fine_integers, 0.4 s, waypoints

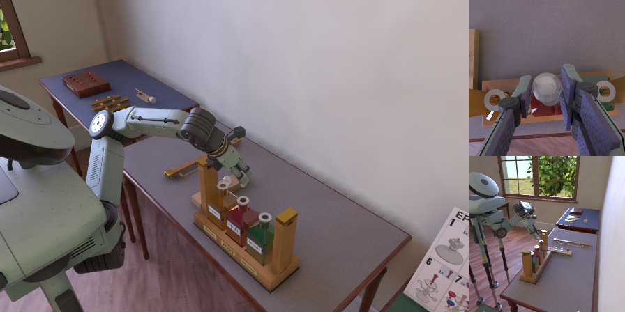R 640 -98 1064, 54 -7 -84, -13 -99 0, 29. Base. Camera 61 -666 1692, 57 59 -57, 72 -70 -1
64013,-9832,106397,29721,-1976,8826,2866,0,0,0

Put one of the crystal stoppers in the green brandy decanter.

63157,-18437,103198,29557,-2503,8921,1664,4,18,0
